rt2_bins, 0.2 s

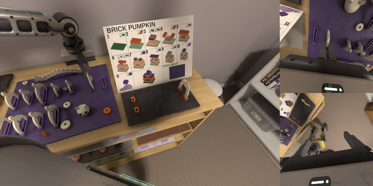R 316 -250 553, 0 0 -100, 0 -100 0, 110. L 436 367 113, 0 0 -100, -58 81 0, 5. Base. Head 17 53. Camera 111 21 506, 58 17 -80, 29 -96 0

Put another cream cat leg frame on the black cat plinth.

0 128 128 128 128 128 128 0 121 96 133 128 128 126 254 128 128 128 128 128
